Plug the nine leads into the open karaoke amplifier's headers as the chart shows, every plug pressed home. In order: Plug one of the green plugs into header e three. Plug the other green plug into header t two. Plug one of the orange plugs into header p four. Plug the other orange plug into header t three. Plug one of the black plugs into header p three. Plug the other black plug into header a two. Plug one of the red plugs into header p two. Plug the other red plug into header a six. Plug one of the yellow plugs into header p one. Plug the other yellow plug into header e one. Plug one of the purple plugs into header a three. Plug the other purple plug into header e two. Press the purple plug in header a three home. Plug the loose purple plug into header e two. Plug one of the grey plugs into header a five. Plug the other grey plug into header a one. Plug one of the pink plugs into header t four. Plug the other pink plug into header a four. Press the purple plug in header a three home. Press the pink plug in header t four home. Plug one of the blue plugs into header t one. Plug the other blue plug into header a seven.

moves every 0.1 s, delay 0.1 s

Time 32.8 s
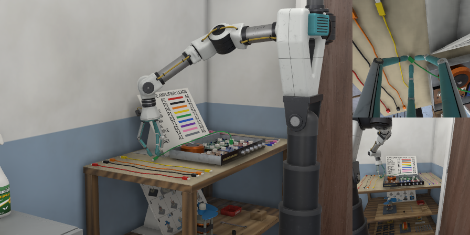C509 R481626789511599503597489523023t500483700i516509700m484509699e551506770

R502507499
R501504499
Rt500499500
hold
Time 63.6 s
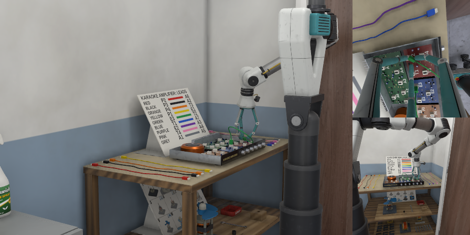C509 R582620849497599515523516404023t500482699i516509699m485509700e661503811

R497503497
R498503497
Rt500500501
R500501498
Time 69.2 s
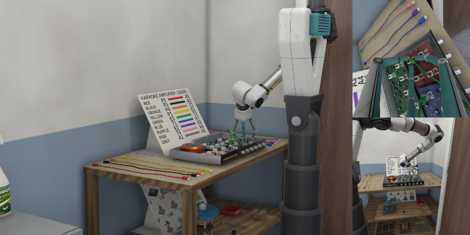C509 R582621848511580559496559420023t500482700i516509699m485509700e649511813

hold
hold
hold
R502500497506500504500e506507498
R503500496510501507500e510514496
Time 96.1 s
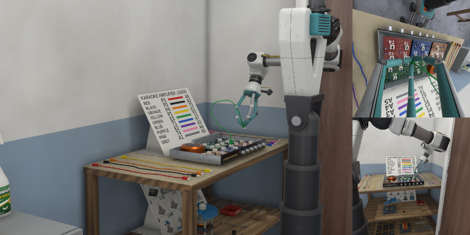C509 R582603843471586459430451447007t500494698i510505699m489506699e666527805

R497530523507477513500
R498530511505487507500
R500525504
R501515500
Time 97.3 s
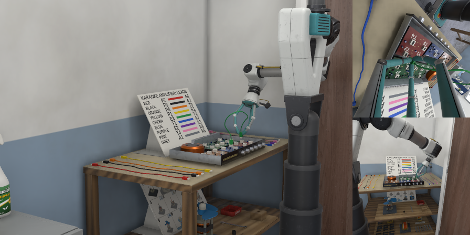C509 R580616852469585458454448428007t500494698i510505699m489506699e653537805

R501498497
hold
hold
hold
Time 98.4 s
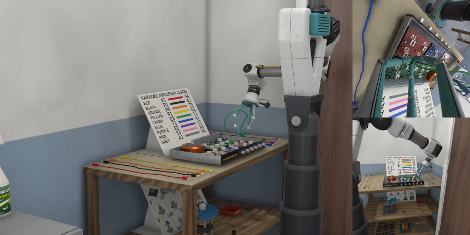C509 R581616851471587460452451427008t500494698i510505699m489506699e654537805

R498503497506503491500i481497493
R500504498m518497493
R501504498
R501503498501500499500
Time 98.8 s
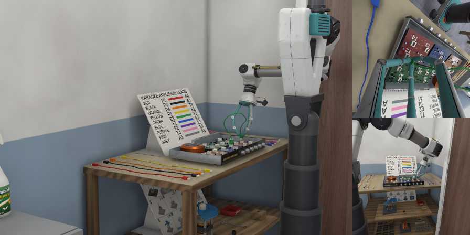C509 R580618851480592467445462426008t500493698i510505699m489506699e655537805

R501500499503500498500
R502499501506500497500m518496494
R503498502508500495500
R503498502509500495500t500505498i485492494m514491495
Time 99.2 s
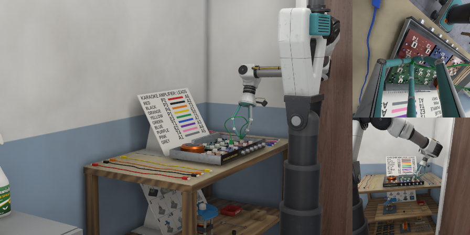C509 R581619852482593470444465425008t500493698i510505699m489507699e655537805

R503498502509500494500
R501499500509500495500
R501500499506500496500i485496495m514493495
R501501499
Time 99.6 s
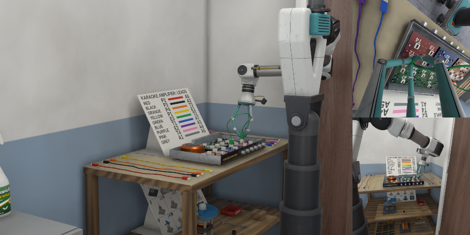C509 R582619853488597479442475422006t500495697i510501699m489505699e657535804

R501501499m514494495
hold
Ri485497495
hold
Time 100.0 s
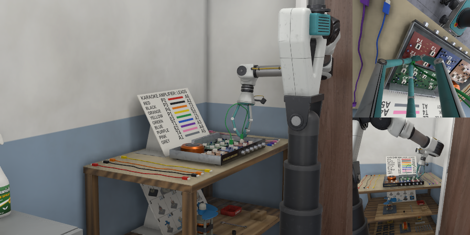C509 R582619854489598482442479421006t500495697i510501699m488505699e657535804

hold
hold
hold
R501500497500505500500t500506498i481495493m518492493
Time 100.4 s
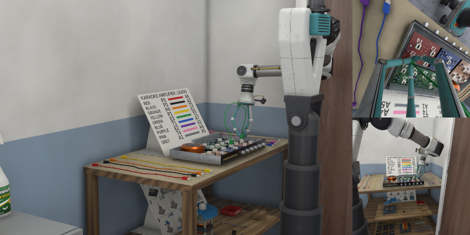C509 R582619854489598482442479421006t500495697i510501699m488505699e657535804

R501501497500509500500t500507497i480495492m519491492e505497500
R501501497500509500500
R500501497500506500500i480495492m520491492
R500501497
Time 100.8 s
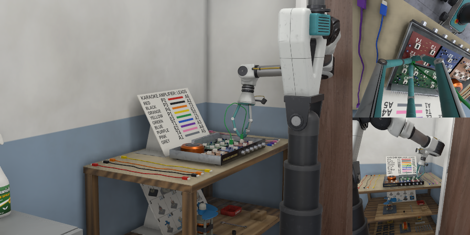C509 R582619853488598482436479426005t500497696i510501698m489505699e659534804

R501502496
R501502497
R500502498i479496492
R500502499t500505498
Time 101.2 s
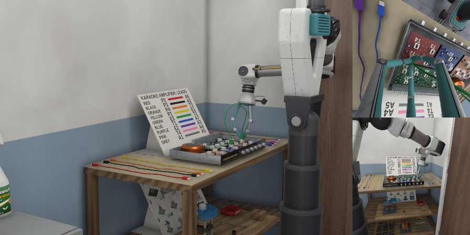C509 R582619853487598483435479427004t500497696i510501698m489506699e659534804

R501503499
hold
Rm519492492
hold
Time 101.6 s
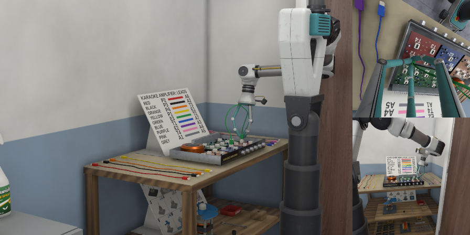C509 R582619853487598483435479427004t500497696i510501698m489506699e659534804

hold
R500502498500502500500i479497492
R500502498500504500500
R501502498
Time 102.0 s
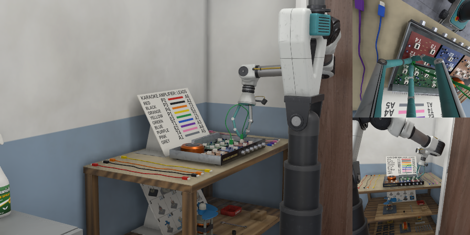C509 R582619853487598483435479427004t500497696i510501698m489506698e659534804

Rm519491493
hold
R501503499
R501503498i478498493
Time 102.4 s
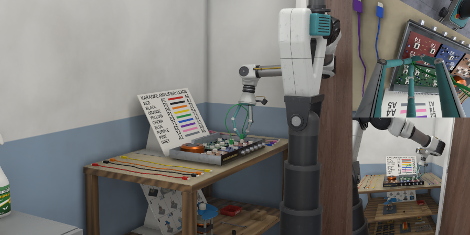C509 R582619853487598483432479430004t500497696i510501698m489506698e660534804

hold
R500503497
Ri478498492
R500504497
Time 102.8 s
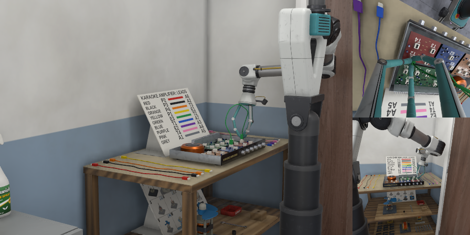C509 R582619853487598483432479430004t500497696i510502698m489506698e660534804

hold
Rt500504499
hold
hold
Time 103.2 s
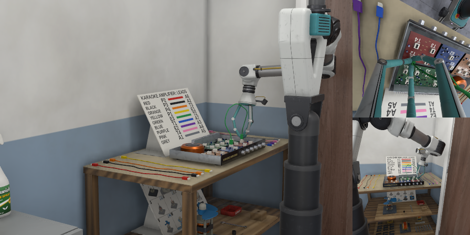C509 R582619853487598483432479430004t500497696i509502698m489506698e660534804

R500502498
R501501498
R501500499
R501498499
Rm520491492
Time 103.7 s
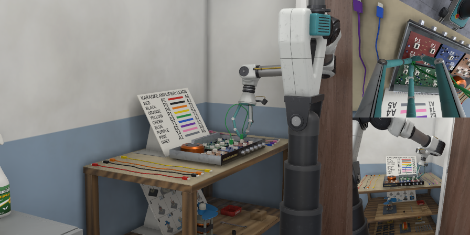C509 R582619853487598483432479430005t500497696i509502698m489506698e660534804

R502499499i477499492
R502500499
R501501500
R500502499
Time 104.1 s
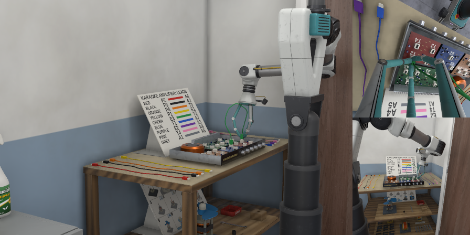C509 R582619854487598483432479430005t500497696i509502698m488506699e660534804

R500503498
R500503497
R500504496
R499505496
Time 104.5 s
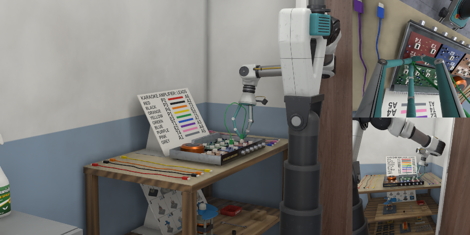C509 R582619854487598483432479430005t500497696i509502698m488506698e660534804

hold
hold
Rt500503499
hold
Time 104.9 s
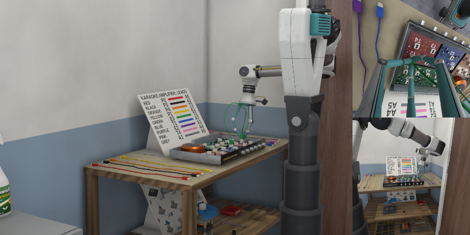C509 R582619853487598483432479430004t500497696i509502698m489506698e660534804

hold
hold
Rm521492492
hold
R500503497
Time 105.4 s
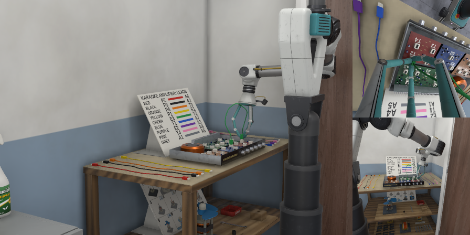C509 R582619853487598483432479430004t500497696i509502698m489506698e660534804

R500500497
R500498497502499498500
R499496497506498496500
R499495496507498495500
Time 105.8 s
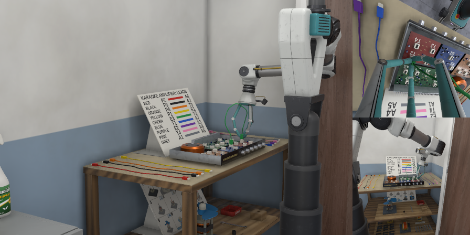C509 R582619853488598484432480429005t500497696i509502698m489506698e660534804

R499496496506499496500
hold
Rt500503499
hold
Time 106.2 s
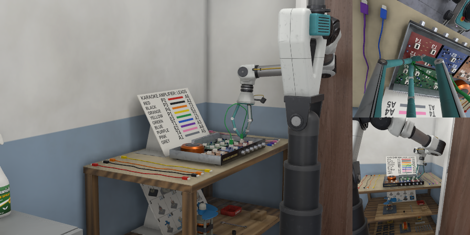C509 R582618853492599490433487427005t500497696i509502698m488506699e661533804

hold
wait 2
R501499499
hold
hold
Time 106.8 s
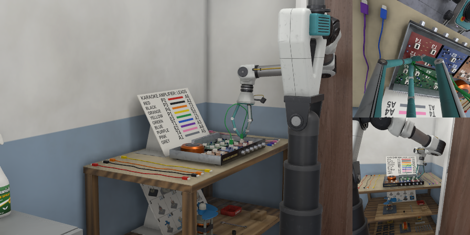C509 R582618853492599490433487427005t500497696i509502698m488506699e661533804

R500498499
R500497499
R500497498503500499500
R501496498505501499500
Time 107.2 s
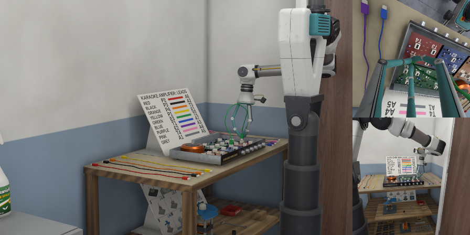C509 R582618853492599490433487427005t500497696i509502698m488506699e661533804

R501497498t500502499
R501498498
R500500498m522493492
hold
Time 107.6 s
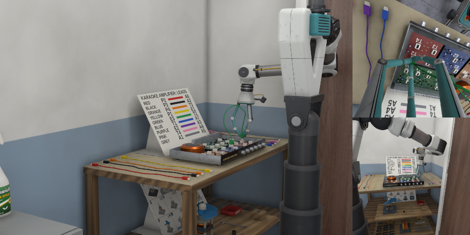C509 R582618853493600494432491427004t500497696i509502698m488506699e662533804

R500502498
R500502498
R500504498
R500505498
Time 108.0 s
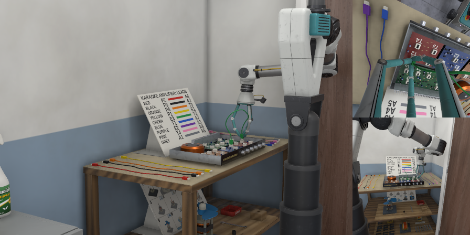C509 R582618853493600494432491427005t500497696i509502698m488506699e662533804

hold
hold
hold
hold
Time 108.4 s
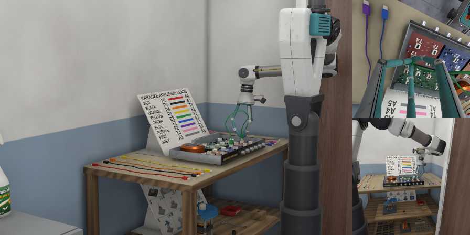C509 R582619853493600494432491427004t500497696i509502698m488506699e662533804

Rm522492491
hold
hold
hold
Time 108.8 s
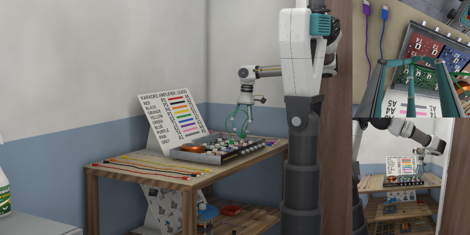C509 R582619854493600494432491427005t500497696i509502698m488506698e662533804

hold
R501501498t500501500
R501498498
R501495498
R500494497m523493491
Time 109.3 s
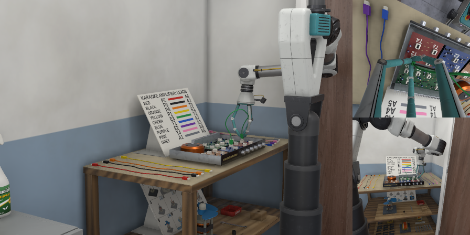C509 R582618854493600494432491427005t500496696i509502698m488506699e662533804

R499494495
R498495494
R498497494
hold
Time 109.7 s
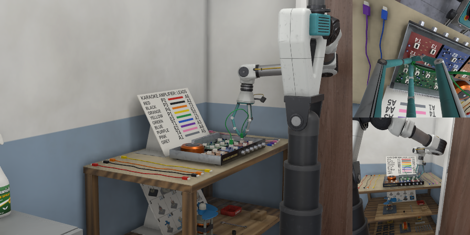C509 R582617853493600494432491427005t500496697i509502698m488506699e662532804

hold
hold
Rt499502499
Rt499502499
hold
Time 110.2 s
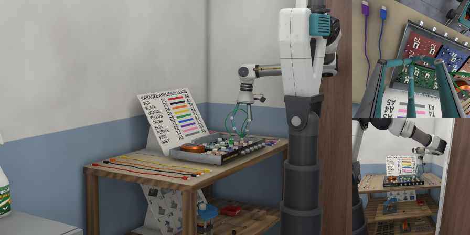C509 R582617852493600494432491427005t500496696i509502698m488506699e662532804

hold
R501499499500502500500
R501500499500504500500
R501501499t499502500i478499493
R500502498t499502500
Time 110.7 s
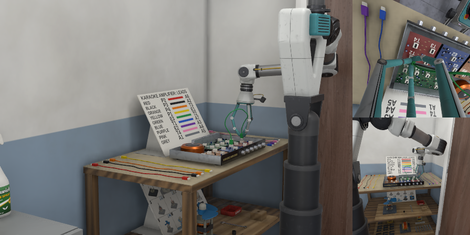C509 R582618852493600494430491429005t500496696i509502698m488506699e662532804

R500502498
R500502498t499502499
R501502499t499502499
R501502499t499501499
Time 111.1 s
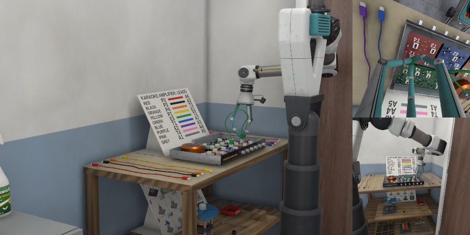C509 R582618852493600494429491430005t500497697i509502699m489506699e662533804

R501502500t499501500i477498492
R501502500t499501500
R502503500t499501500
R502503500t499502499i478499492
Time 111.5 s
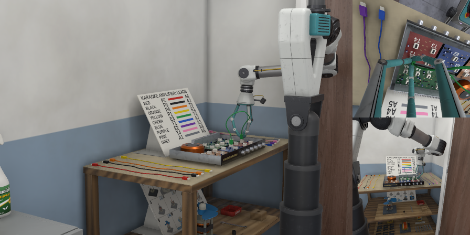C509 R582619853492600494429491430005t500496697i509502699m489507698e662533804

R502504500t499502499
Rt500507497i480492492m520489493
hold
hold
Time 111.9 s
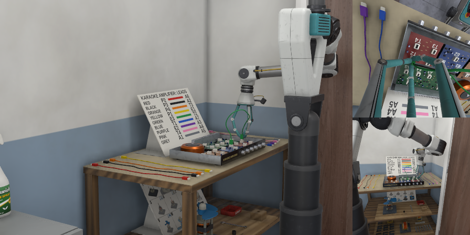C509 R582619853492600494429490430004t500497696i509501698m489506698e662533804

hold
hold
Rt500509497i478492491m522488491
R502503497i477492490
Rt500509496m523487490
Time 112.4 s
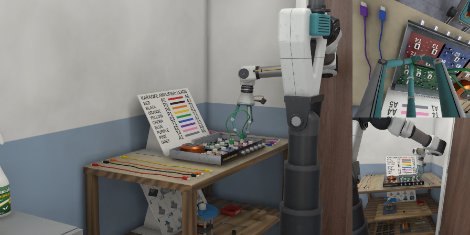C509 R582619853492600494429490430004t500497696i509500698m489506699e662533804

R502503497500500499500t500509496
R502504497
R501504497
R501505498
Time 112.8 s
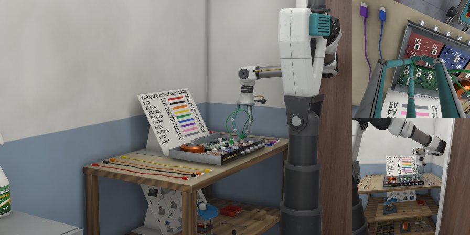C509 R582619853492600495429491430004t500497696i509500698m489506698e662533804

R500505498
R501506498
R501506498
R501506497
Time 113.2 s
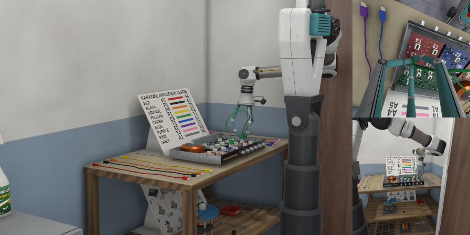C509 R582620853493600495429491430003t500498696i509499698m489506698e662534804

Rm520490492
R500500498i478494491
R500499498t500492505i499506502m498502502
Rt500495505i496504502m501500502
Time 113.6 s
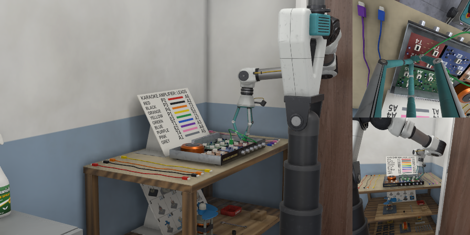C509 R583622853493600494429491430000t500499695i508498698m494503698e662534804

hold
Rt500502501i494500500m504498501
Ri498501499m505498500
Rt500504498i491497496m506497497
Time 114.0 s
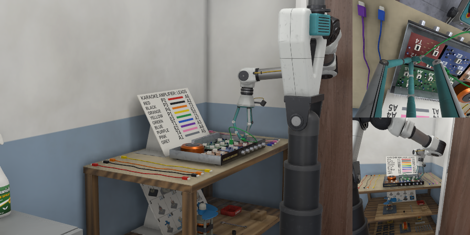C509 R582622853493600494429491430001t500495700i508502701m493503700e662534804

Rt500504498
R501497498t500505498i491496497m506496497
R501493498
R501489499
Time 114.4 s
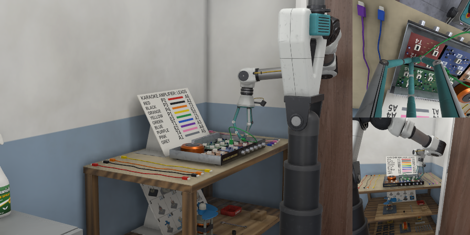C509 R582622853493600494429491430000t500496699i506503700m494503699e662534804

R500486499
R500486498502496500500t500502499i495497498m503498498
R500487497505492500500t500494500i503502499m497502499
R500488496509486499500t500488500i509505499m491505500
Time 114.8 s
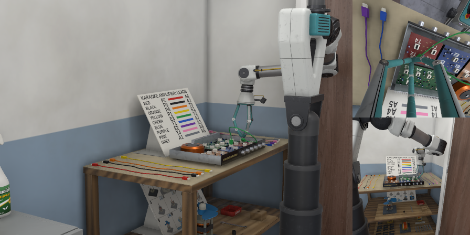C509 R582618853493600495431492428000t500495699i506503700m494503699e663533804

R500489494511481499500t500488501i509506500m491505501
R499490492514476498500
R498491490515473497500
R498493488516472495500t500499500
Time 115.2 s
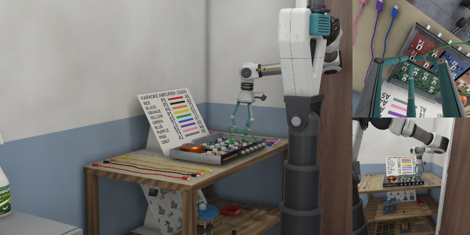C509 R582615852495600506448503415022t500483700i515509699m485508700e666529804

R498494488516472494500
R497495487516472493500
R497496487516472492500
R497496487516472491500
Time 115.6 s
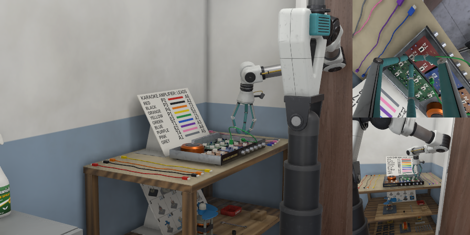C509 R582613850497597523477522405023t500482700i515509700m485509700e669527804

R498497487515473489500
R498498487515473488500
R498498487515474487500
R498499488515474486500
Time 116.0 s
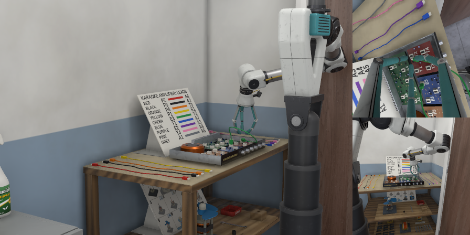C509 R581612847499592539511538408023t500482700i515509700m485509700e670527803

R498501488515475485500
R498503491514477486500
R498505493512481487500
R499505495510485489500
